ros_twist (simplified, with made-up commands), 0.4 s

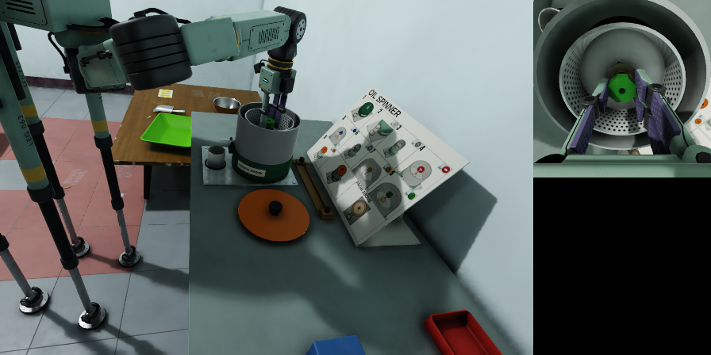R 659 89 160, 0 0 -100, 65 76 0, 32. Base. Camera 679 -647 505, 1 80 -59, 98 12 17

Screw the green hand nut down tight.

twist: {linear: {x: 0.000, y: -0.001, z: -0.001}, angular: {x: 0.02, y: -0.01, z: -1.98}}
gripper: {position: 0.024}
cmd_vel: {linear: {x: 0.000, y: 0.000}, angular: {z: 0.000}}
